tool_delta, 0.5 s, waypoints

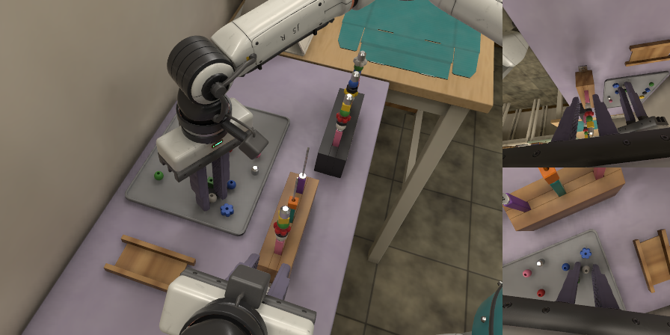R -48 586 392, 0 100 1, -76 1 -64, 24. L 33 494 222, 24 71 66, -94 1 33, 28. Base. Camera 605, 2 79 61, 100 -3 0

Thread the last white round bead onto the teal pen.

R500500496500500500476 L500500500 B500500500
